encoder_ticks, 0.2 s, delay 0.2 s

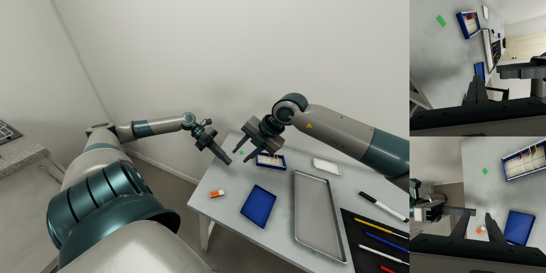R joints 88 -3 -81 92 -90 77 -94, 489 252 151, -5 38 -93, 14 -91 -38, 44. L joints 5 73 -12 116 127 -58 23, 467 293 91, 15 -87 -47, 10 -45 88, 0. Torso joints 683. Base. Camera 113 67 568, 53 56 -63, 73 -68 0
3054,2010,1125,3094,1021,2919,982,44,2103,2874,1912,3366,3489,1392,2307,0,683,0,0,2048

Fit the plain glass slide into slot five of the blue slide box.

3084,2109,1167,3182,1076,2958,974,44,2393,2788,1740,3394,3188,1273,2673,0,683,0,0,2048
